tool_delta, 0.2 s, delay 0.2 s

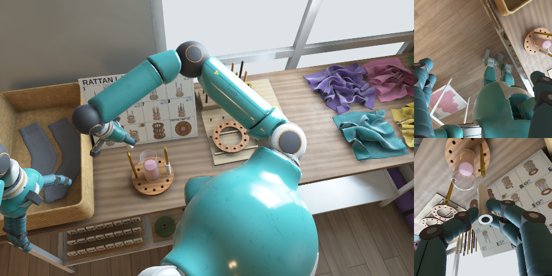R -224 855 515, 16 92 34, -88 -2 47, 7, tips 0 -13 145, 12 12 146, -12 11 146. L -318 666 218, 0 100 1, 39 -1 92, 126, tips 0 75 145, 12 -74 147, -12 -74 147. Base. Camera 1162, 3 85 52, 100 -4 0

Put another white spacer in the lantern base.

R506503500500501502493t500506498i500494498m500496498 L500501500 B500500500
